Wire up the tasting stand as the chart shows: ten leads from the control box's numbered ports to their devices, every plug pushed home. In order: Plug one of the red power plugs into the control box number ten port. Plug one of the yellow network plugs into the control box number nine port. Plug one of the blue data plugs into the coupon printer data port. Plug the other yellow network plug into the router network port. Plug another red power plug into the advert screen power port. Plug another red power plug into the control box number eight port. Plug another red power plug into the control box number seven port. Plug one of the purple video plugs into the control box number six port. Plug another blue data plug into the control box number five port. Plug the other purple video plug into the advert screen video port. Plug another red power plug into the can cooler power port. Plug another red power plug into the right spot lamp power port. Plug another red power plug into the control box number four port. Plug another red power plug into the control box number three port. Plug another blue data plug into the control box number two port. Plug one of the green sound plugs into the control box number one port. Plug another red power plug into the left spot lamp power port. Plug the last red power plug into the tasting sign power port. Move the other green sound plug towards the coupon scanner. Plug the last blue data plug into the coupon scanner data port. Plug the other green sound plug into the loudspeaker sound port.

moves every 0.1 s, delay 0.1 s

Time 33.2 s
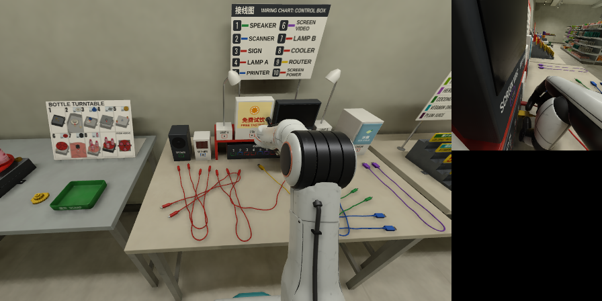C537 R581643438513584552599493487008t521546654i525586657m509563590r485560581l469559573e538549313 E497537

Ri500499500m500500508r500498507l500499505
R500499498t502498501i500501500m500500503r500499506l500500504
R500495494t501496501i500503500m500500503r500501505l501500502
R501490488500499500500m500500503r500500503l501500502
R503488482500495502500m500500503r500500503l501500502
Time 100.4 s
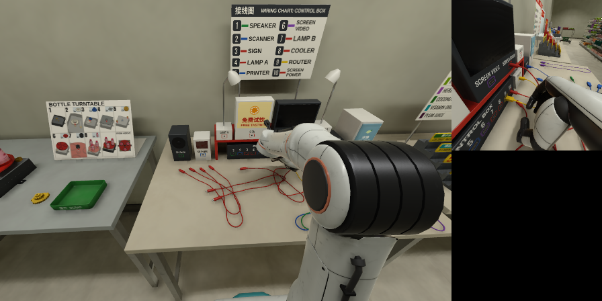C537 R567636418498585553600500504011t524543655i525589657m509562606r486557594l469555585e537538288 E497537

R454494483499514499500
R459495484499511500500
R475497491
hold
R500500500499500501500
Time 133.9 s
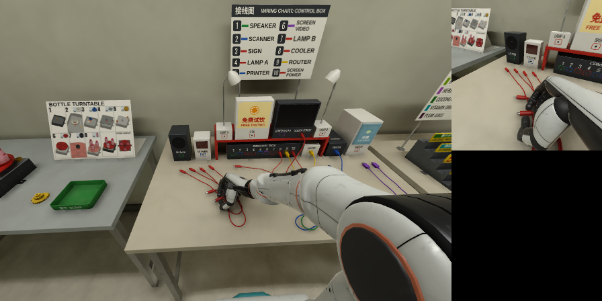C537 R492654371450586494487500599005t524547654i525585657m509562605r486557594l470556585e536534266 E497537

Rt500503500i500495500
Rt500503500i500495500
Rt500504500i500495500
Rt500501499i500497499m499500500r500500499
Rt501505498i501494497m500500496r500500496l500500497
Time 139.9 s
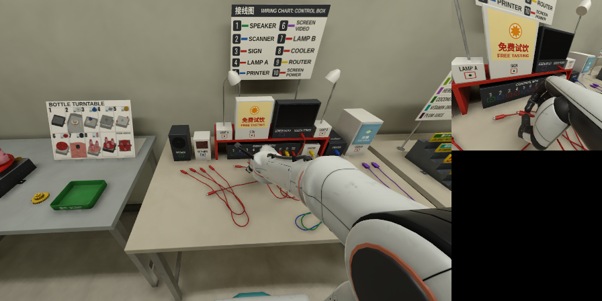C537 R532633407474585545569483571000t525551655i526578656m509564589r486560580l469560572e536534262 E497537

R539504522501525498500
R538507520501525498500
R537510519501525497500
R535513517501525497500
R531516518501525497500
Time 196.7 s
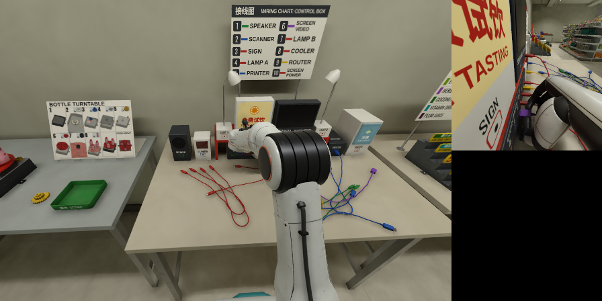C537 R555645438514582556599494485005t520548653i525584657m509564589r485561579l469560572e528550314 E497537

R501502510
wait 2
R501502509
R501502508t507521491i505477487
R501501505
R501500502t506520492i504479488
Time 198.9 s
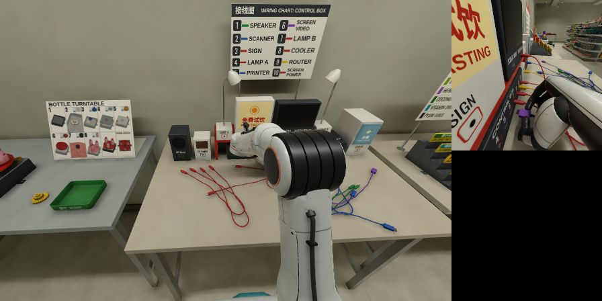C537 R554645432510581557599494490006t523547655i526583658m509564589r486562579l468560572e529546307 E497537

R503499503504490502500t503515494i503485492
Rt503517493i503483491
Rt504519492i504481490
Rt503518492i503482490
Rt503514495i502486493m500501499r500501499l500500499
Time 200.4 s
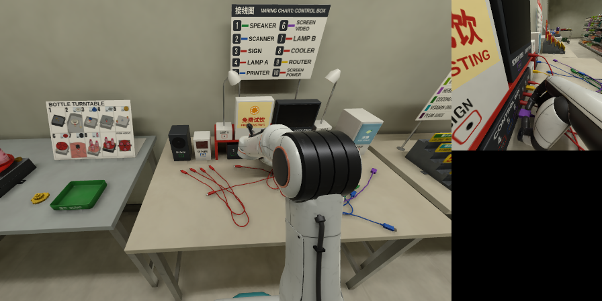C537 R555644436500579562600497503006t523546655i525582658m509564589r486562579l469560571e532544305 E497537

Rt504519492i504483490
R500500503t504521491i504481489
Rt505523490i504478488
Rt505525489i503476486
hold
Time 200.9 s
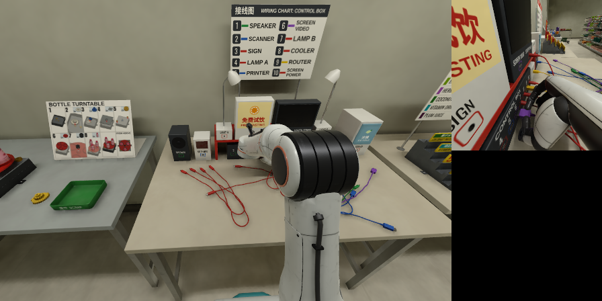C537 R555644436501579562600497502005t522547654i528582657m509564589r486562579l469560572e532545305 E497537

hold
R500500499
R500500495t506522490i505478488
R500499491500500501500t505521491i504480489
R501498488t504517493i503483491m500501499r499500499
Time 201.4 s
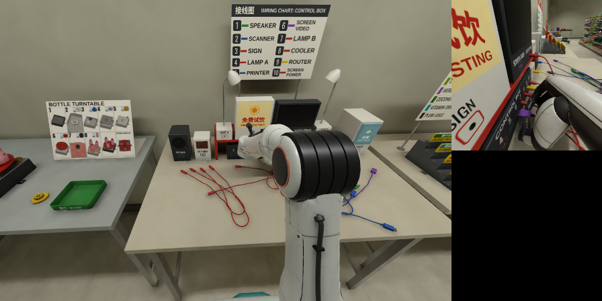C537 R554644436500579562600497503005t523547655i525583657m509564589r486562580l469560572e532544304 E497537

R501497492t503512495i502488494m500501498r499501497l500501499
Rt503509497i502491496r499501498
R500499499r500500499
Rm500500501r500499501l501499501
Rt502509497
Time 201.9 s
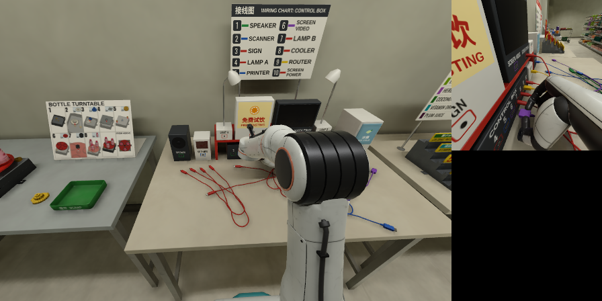C537 R555644433500579562600498503006t524546655i526583658m509565587r485562578l468561571e532543302 E497537

hold
R499499494500499500500m500499501
R498499483499499500500
R491499475498494499500
R480501473497485499500
R471503476496479499500t502510496i502490495
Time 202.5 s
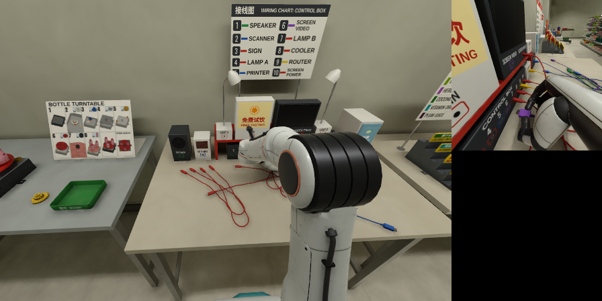C537 R552644427498579561600497507006t524546655i526583658m509564589r486561579l468560572e532541296 E497537

R466505478496476499500t502512495i502488494
R467507482497477500500t502513494i502487493
R472510485496480500500t503515494i502486492
R480513490496485500500t503516493i503484491
R490514495497491500500t503517493
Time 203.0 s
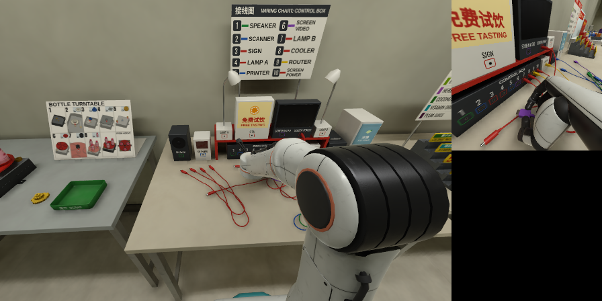C537 R535648415478584550589497545005t523547655i526583658m509564589r486561579l468560572e533537284 E497537

R498512498497496501500
R500505500t503514494i501486492
Rt503512495i500487493
Rt503508497i500491495
Ri500492496
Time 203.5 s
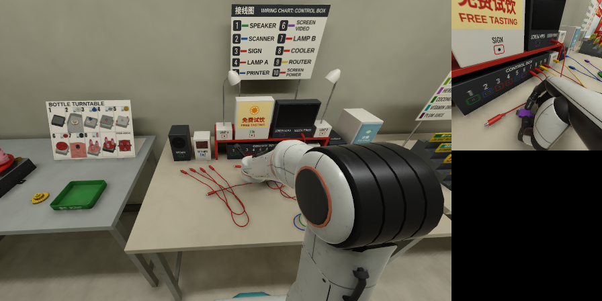C537 R532653414474585545585499552005t523547655i527583657m509564589r486561579l468560572e534537285 E497537

Rt502508497
Ri501491496
Rt501507497i501493496m500500501r500500501l501499501
Rt501503499i501498498m500499507r500500504l502497504
Rt501499500i500505499m500497511r500497510l502496508
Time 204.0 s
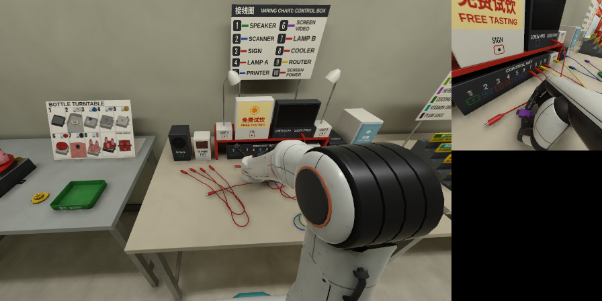C537 R532653414474585545585499552006t524546655i525583657m509564589r486561580l469559572e534537285 E497537

Rt500497500i499507499m500500509r500496512l501497511
Rt500497500i499506499m500500509
Rm500500503l500501504
Ri500501500m500500503r500500502l500501502
Ri500499500m500500503
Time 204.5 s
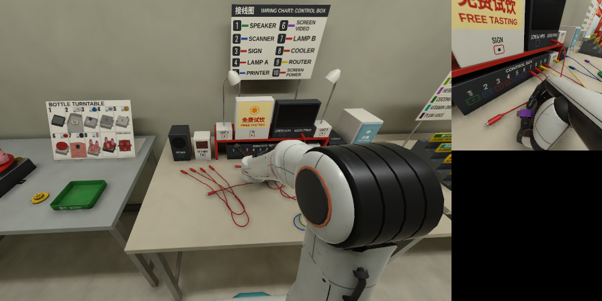C537 R532653414474585545585499552012t524543655i525591656m509562603r486557592l470555584e534537285 E497537

hold
hold
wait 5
R501500499
R503499499501496500500
R506499498501492500500
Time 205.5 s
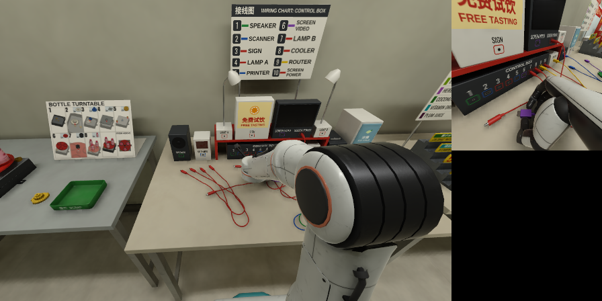C537 R532653414474585545585499552012t524543655i525590656m509562605r486557594l469556585e534537285 E497537

R508498498500490500500
R507498498500490500500
R505498499501490500500
R502499498500491500500
R501499498500495500500
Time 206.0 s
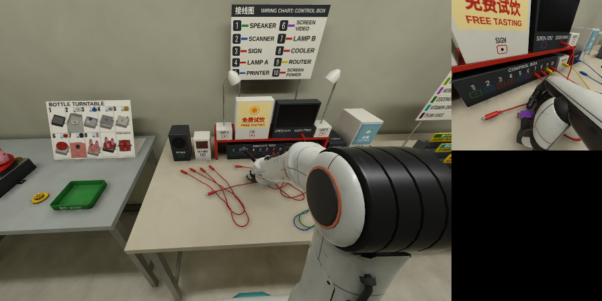C537 R534653413467585540575498567012t524543655i525590656m509562605r486557594l469556585e536536283 E497537

hold
hold
R500499500
hold
hold
hold
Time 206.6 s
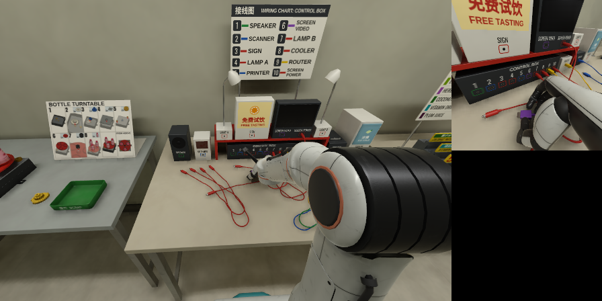C537 R534653413465586538572498570012t524543655i525590656m509562605r486557594l469556585e536536283 E497537

Rt500505500i500495500
R500499500500500501500
R500500500
R501501500t500500499i500498499
Rt501506497i501492497m500500497r500500497l501500497
R500501499t502512495i503487494m500499495r500500496
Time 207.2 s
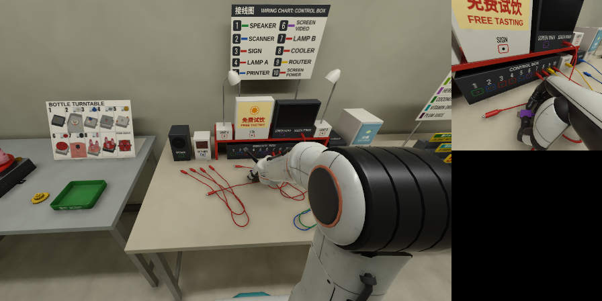C537 R534653413464585538572499570007t524546654i525587656m509562605r486557594l469556585e536537283 E497537

R500501499t502514494i503486493r500500496l501501496
R500502499t501514494m500500495r500500496l501501496
Ri502487494m500500495r500500496
R500499500t500512495i501488495r500501496l501501497
Rm500500496r500501496l500501497
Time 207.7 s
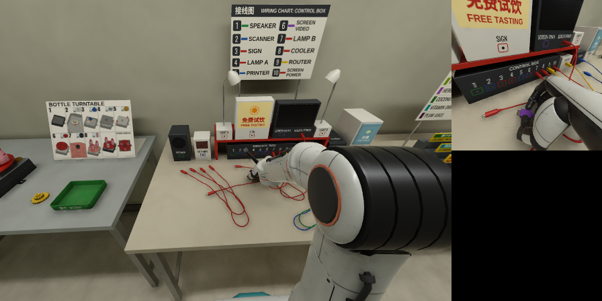C537 R534654413464585538571499570004t526548654i526585656m509561597r486557587l470557579e536537284 E497537

Rt500513495m500500496r500501496l500501497
Ri502487494m500500496r500501496l500501497
Rm500501496r500501496l500501497
hold
Rm500502498r499501498l500501498
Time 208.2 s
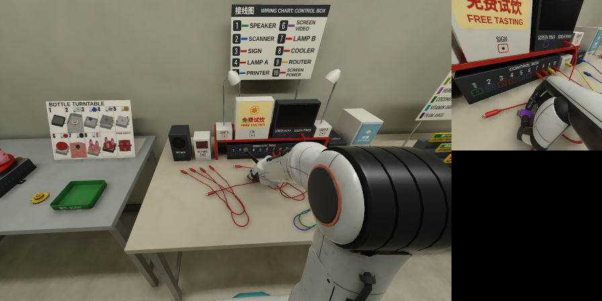C537 R534654413464585538572499570004t525548655i525584656m509562591r486559581l469559574e536537284 E497537

Rt500510496i502490496m500500502r499501501l500500501
Rt500502498i501498498m500499508r500499506l501498505
Rt499496500i499505500m500499508r500498511l501497509
Rt499495500i499507500m500500509r500499507l500498505
Rt499495501i499506501m499500509r500500503l500499502
Rr500500503l500500502
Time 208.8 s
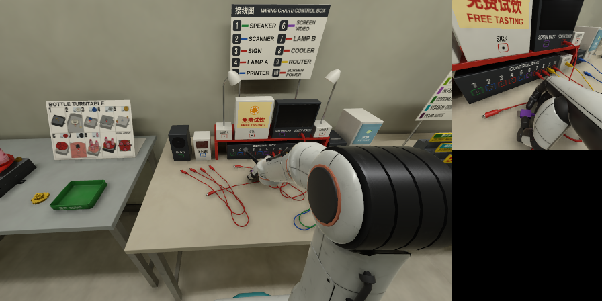C537 R534654413464585538572499570011t525544654i525590656m509562600r486557589l469557580e536537284 E497537

Rt500499500r500500504
Ri500499500r500500505l501500502
Rr500500504l501500502
Rr500500503
R500495499499497500500l500499502
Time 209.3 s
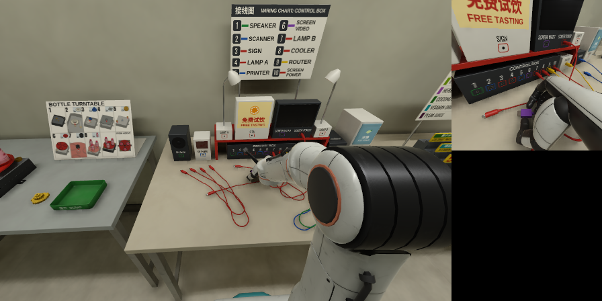C537 R534654413464585538572499570013t524542654i525592657m508561605r486557595l470556583e536537284 E497537

R500490499499493500500
R501488499500493500500r500500499
R505491496500496500500r500500498
R506493494
R504496495
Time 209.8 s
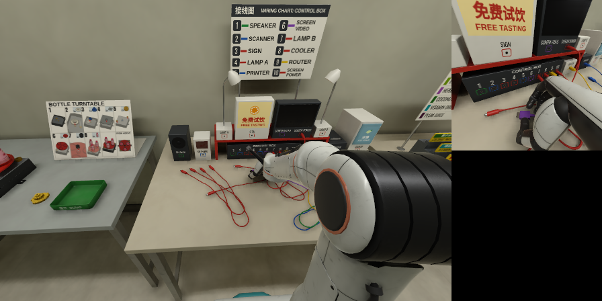C537 R535650412462586535565499576013t524542654i525592657m508561605r486557595l469555585e537536281 E497537

hold
hold
R500499500500500500500t500501500i500498500
R501499501500498500500t500505500i500495500
R502501502500495500500i500495500
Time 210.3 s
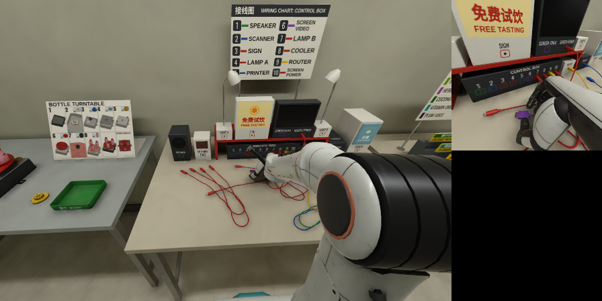C537 R536649411462586535565499576013t524542655i525591657m508561605r486557594l469555585e537536280 E497537

R503503502499493500500
R503502502499493500500t500500499i500497498m500501500r500500499l501500499
R504501503499494500500t500497500i500498499l501500500
R503500503500494500500t500498500
R502501502500495501500t501505499i501493498m500500498r500500498l500501498
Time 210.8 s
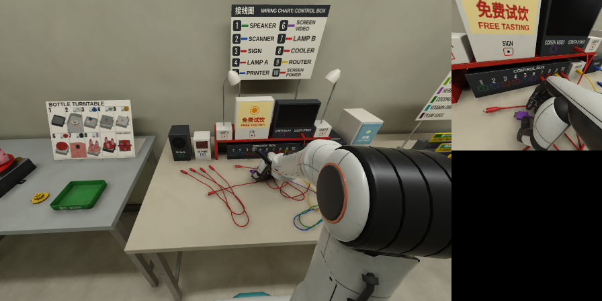C537 R537651413458586529555499583008t524545654i525587656m509562605r486557594l470555584e539536283 E497537

R501502500t500503500i500499500m500500501r499500500l500501500
R501503500t501505498i501496498m500500499r500500499l500500499
R501503500t500500501i500502501m500501502r500500501l500499501
R500503499
R500503499t499499501
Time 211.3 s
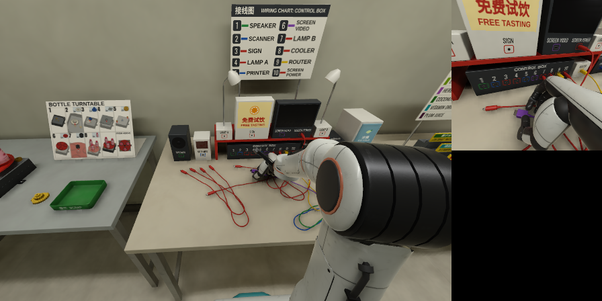C537 R537653413456586527553500585005t525548654i526585656m509562604r486557593l469555584e540537285 E497537

R500504499
R500504500i499500500
R500503499
R500499499
Rt500501500i500499500
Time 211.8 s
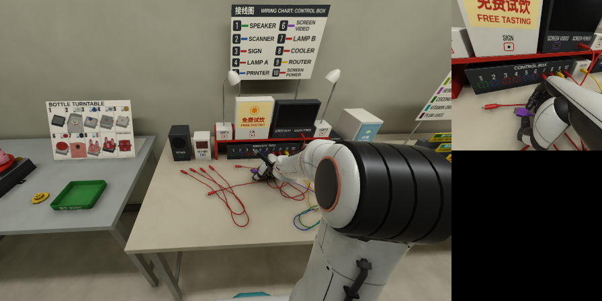C537 R537654413457586527553499585007t524547655i525587657m509562605r486557593l469555584e540537287 E497537

hold
Ri500498499
hold
Rt500501499
Rr500501501
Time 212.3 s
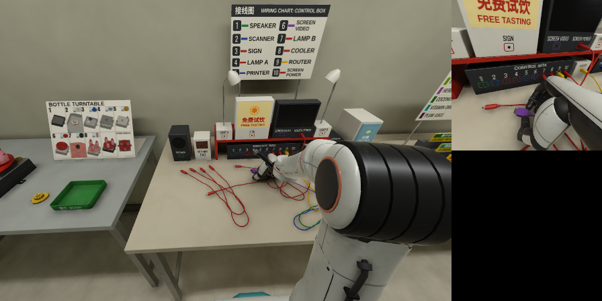C537 R537654413457586527553500585007t524547655i525587657m509562605r486557594l469555584e540537286 E497537

Rt500497499i499502499
hold
Rt500497500i499503500
hold
hold
hold
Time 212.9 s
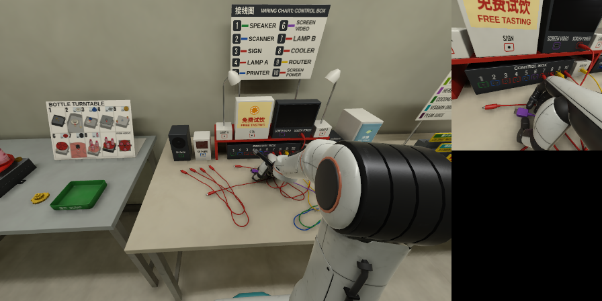C537 R537654413457586527553500585011t524544654i525590656m509562605r486557594l469555584e540537286 E497537

R500498500500501500500
R501492500501502500500
R502489499501502500500r500499500
R508491496
R511496494r500500499
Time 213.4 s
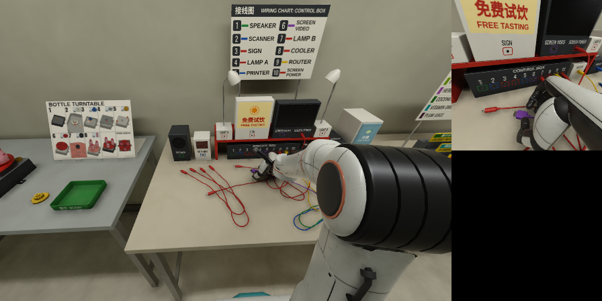C537 R538651413458586529555499584012t524543654i525590656m509562605r486557594l469555584e539537284 E497537

R508499496
hold
hold
R500499499
hold
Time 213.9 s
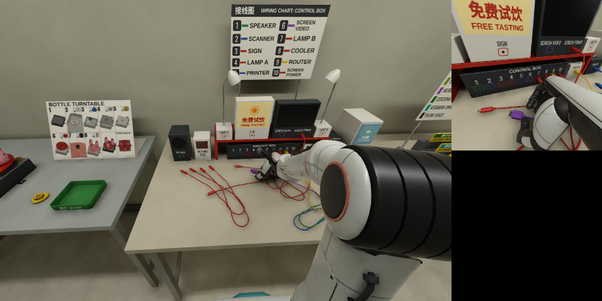C537 R541651412458586529555499584012t524543654i525590656m509562605r486557594l469555584e540536283 E497537

hold
R500500500t500504500i500496500
Rt500503499i500498499m500500499
R501501501500499500500t500500501i500499500m500499500
R501502501t500499500i500499500
R501502501t501505498i501493498m500500498r500500497l501501498
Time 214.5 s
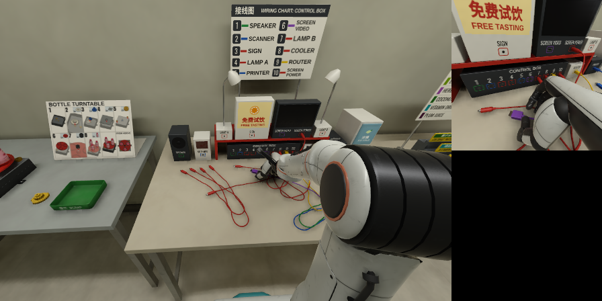C537 R541651412458586529554499584008t524546654i525588656m509562605r486557594l469555584e540537283 E497537

R501502500t500502500i500498500m500501500r500499500l501500500
R501502499t501504499i501496499m500500499r500500499l501500500
R500503499t500499501i500502501m500500501r500500501l500500501
R500502500m500500501r500500501l500500501
R500503500500499500500
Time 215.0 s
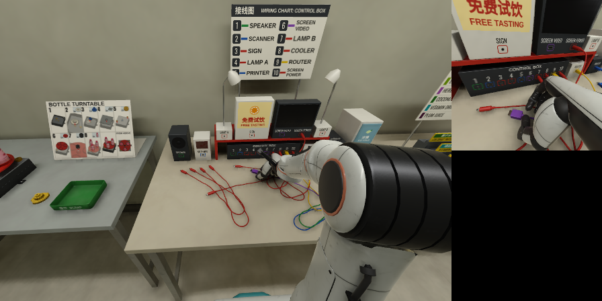C537 R541653412458586528554499584003t525549654i526584656m509562604r486557593l470555584e540537285 E497537

R500503499
R500503499
R500503499
hold
R500499499500500500500
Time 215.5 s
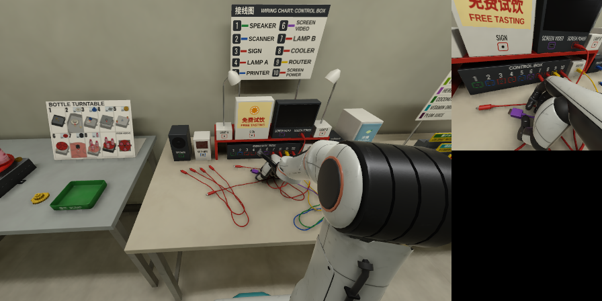C537 R541654412457586528553499585005t525547654i526586656m509562605r486557594l470555585e540537286 E497537

hold
Rr500501500
Rl501501500
hold
Rr499500500
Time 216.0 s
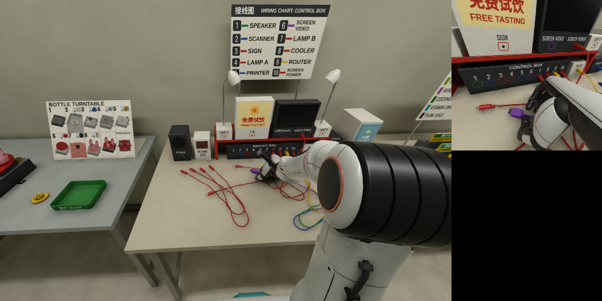C537 R541654412458586528553499585005t525547654i526586656m509562605r486557594l470555585e540537286 E497537

hold
R499500500500499502500t500505500i500495500
R498500501500497502500l500499500
R498500501501496502500i500495500
R498500501501497501500t500503500i501495500r501500500
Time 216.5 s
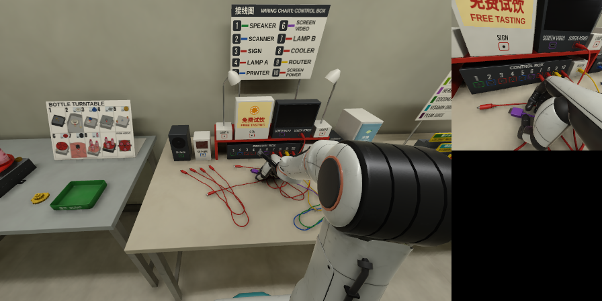C537 R541654412457586527552499586000t525551654i526583657m509562605r485557594l470556585e541537287 E497537

R498500501500498501500i501495500
Rt500503500i501495500
Rt499503500i500495500
Rt500499500i500499500
Rt501507497i501492496m500500498r500500498l500501498
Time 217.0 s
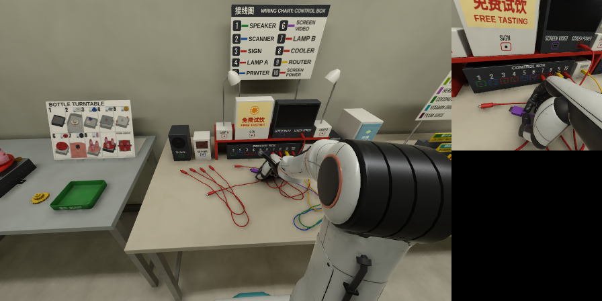C537 R540654413455586526549499587000t525554655i527577657m509562605r486557594l470555584e541538287 E497537

Rt502514493i503486492m500500495r500500496l501500496
Rt502519490i503483489r500500496l501501496
Rt502518491m500500495r500500496l501501496
Ri501484490m500500496r500500496l501501496
Rm500500496r500500496
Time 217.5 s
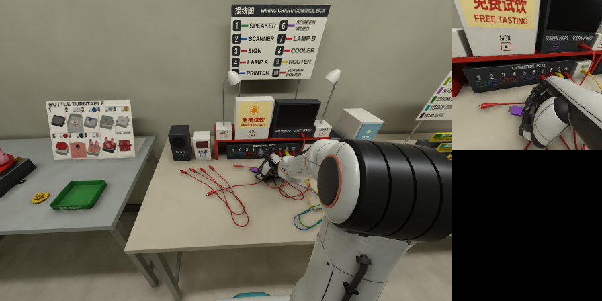C537 R540654413455586526549499587000t525555654i529575656m509562600r486557590l470556581e541538287 E497537

Rm500500496r499501496l500501497
Rm500500496r499501496l500501497
R500500499m500500496r500501496l500501497
R500498499t503520489i503481488m500501496r500501496l500501497
R500495500t503521488i503480487
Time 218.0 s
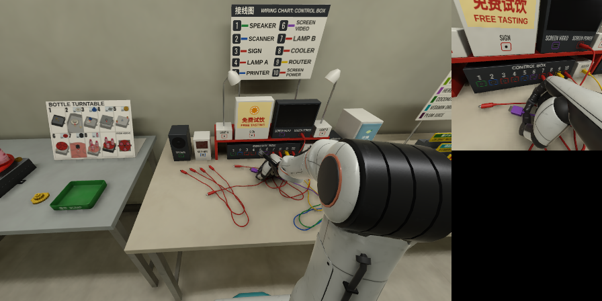C537 R540654413455586525549500587000t524556654i527575656m509562593r486558583l470558575e541538288 E497537

R500492500500501501500m500502498r499502498l500501498
R500491500t503519490i503482489m500501498r499502498
R500491500t502515493i502486492m500501498r500502498l500501498
R500491500t502510495i502490494m500501497r500502497l500501498
R500493499i500490494m500501499r500502498l500501499
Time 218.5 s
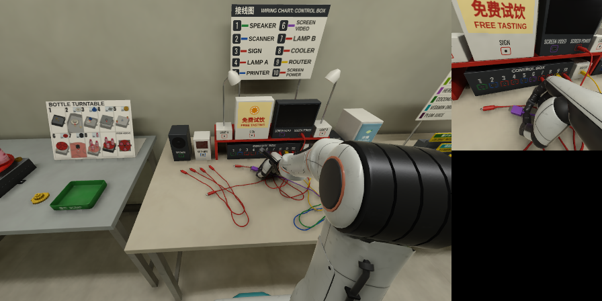C537 R540652413454585526549500587000t524556654i527575657m509564589r486560580l469559572e541537285 E497537

Rr499501500l500500501
Rt502510495m500500501
Rt502508496i502492496m500499502l501499501
Rt502505498i501494498m500499503r500499502l502499502
Rt502504498i501496498m500498505r500498504l502498504
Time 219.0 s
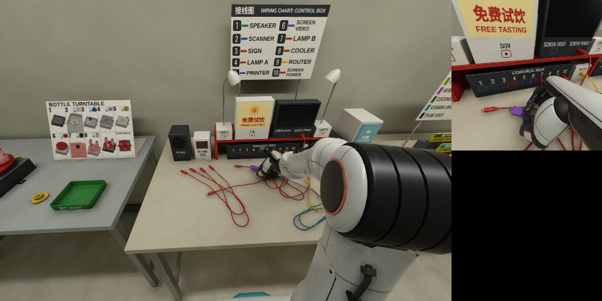C537 R540650413454585526549500587000t523556654i526575657m509564588r485562579l468560572e540537284 E497537

Rm500499506r500498505l501498505
R500499500m500499506r500498504
R499499500r500499503l501499503
Rm500500503
hold
